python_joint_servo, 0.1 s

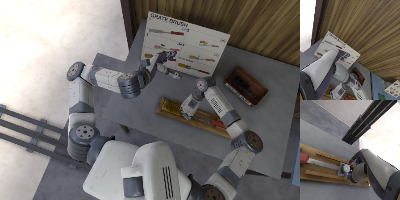R joints 57 22 -79 77 93 -98 -117, 433 -83 60, 0 1 -100, -99 14 0, 21, tips 15 22 124, 15 72 125, 6 43 74, -10 41 66, -21 39 60. L joints 53 36 -38 144 34 -94 139, 478 62 451, 44 -83 -35, -80 -54 27, 96, tips 15 12 123, 21 -106 124, 4 -106 125, -13 -107 122, -28 -104 102. Torso joints 838. Base. Camera 104 0 1300, 23 10 -97, 44 -90 1
right.servo_j([0.986, 0.379, -1.375, 1.349, 1.625, -1.714, -2.046])
right.gripper.move(0.021)
right.move_thumb(0.015, 0.022, 0.124)
right.move_index(0.015, 0.072, 0.125)
right.move_middle(0.006, 0.043, 0.074)
right.move_ring(-0.010, 0.041, 0.066)
right.move_little(-0.021, 0.039, 0.060)
left.servo_j([0.930, 0.637, -0.667, 2.510, 0.598, -1.648, 2.420])
left.gripper.move(0.096)
left.move_thumb(0.015, 0.012, 0.123)
left.move_index(0.021, -0.106, 0.124)
left.move_middle(0.004, -0.106, 0.125)
left.move_ring(-0.013, -0.107, 0.122)
left.move_little(-0.028, -0.104, 0.102)
torso.move(0.838)
base.move(0.000, 0.000, 0.000)

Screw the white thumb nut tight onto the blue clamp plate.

right.servo_j([1.043, 0.300, -1.484, 1.306, 1.570, -1.811, -2.305])
right.move_thumb(0.015, 0.021, 0.124)
right.move_middle(0.006, 0.044, 0.074)
right.move_ring(-0.010, 0.040, 0.066)
right.move_little(-0.021, 0.039, 0.059)
left.servo_j([0.927, 0.637, -0.670, 2.510, 0.594, -1.646, 2.420])
torso.move(0.839)
